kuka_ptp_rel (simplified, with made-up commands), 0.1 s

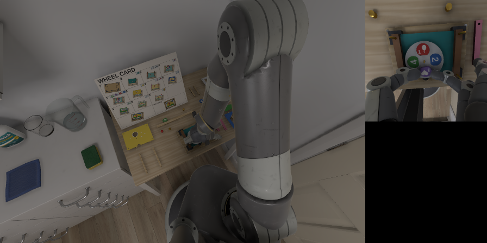R joints -38 34 -1 142 -12 -4 101, 342 216 32, 11 9 -99, 64 -77 0, 21, tips 0 -24 158, 30 111 166, 0 20 160, -30 111 167. Torso joints 831. Base. Head 20 62. Camera 1 179 860, 44 16 -88, 35 -94 0

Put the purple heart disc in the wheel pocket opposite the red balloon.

PTP_REL {A1 -0.13, A2 0.12, A3 -0.05, A4 0.01, A5 0.23, A6 -0.07, A7 0.15}
GRIP(5.6)
